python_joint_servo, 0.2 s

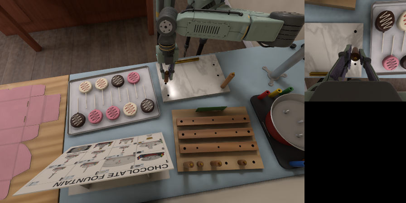R joints -30 110 69 138 -107 -93 -111, 485 -209 104, 21 0 -98, 0 -100 0, 20. Torso joints 584. Base. Camera 864 -314 694, -40 3 -92, 15 99 -4
arm.servo_j([-0.527, 1.922, 1.208, 2.402, -1.868, -1.617, -1.930])
arm.gripper.move(0.020)
torso.move(0.584)
base.move(0.000, 0.000, 0.000)

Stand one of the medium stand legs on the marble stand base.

arm.servo_j([-0.521, 1.916, 1.233, 2.425, -1.842, -1.602, -1.951])
arm.gripper.move(0.000)
